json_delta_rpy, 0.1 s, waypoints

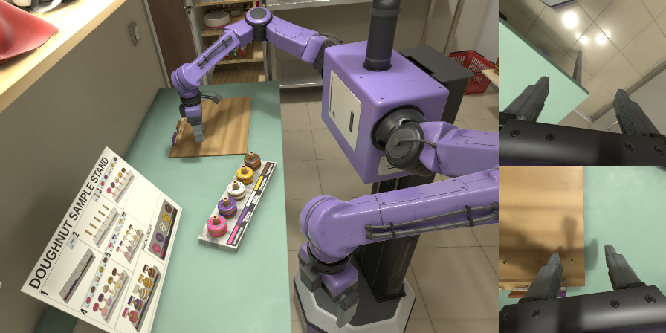R 536 -274 108, -1 1 -100, 6 100 1, 63. L 334 440 171, 0 0 -100, -34 94 0, 94. Base. Camera 472 741 780, -7 -76 -65, -98 18 -10

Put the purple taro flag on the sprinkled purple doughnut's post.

{"right": {"position": {"x": 61.6, "y": -52.0, "z": -10.0}, "rotation": {"roll": -0.2, "pitch": -0.5, "yaw": -5.0}}, "left": {"position": {"x": -0.8, "y": -0.6, "z": -0.9}, "rotation": {"roll": -0.3, "pitch": 0.0, "yaw": -0.4}}, "base": {"forward": 0.2, "left": 0.1, "turn_left": 0.1}}
